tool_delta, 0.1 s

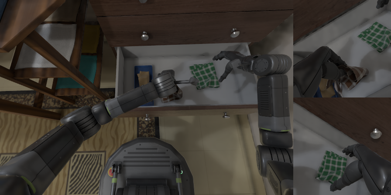R 335 568 309, -17 98 -4, -5 4 100, 96, tips 15 -12 123, 21 105 124, 4 107 125, -13 106 121, -29 105 102. L 114 613 242, 23 96 -13, -3 -13 -99, 0, tips 16 -37 126, 23 -51 126, 4 -51 127, -13 -47 122, -28 -49 109. Base. Head 0 49. Camera 1050, -2 96 28, 100 2 0

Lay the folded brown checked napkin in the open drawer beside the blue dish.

R500500500t500500500i500500500m500500500r500500500l500500500 L498487507498501500500t500481493i498511496m500507497r500500500l500500500 E500500
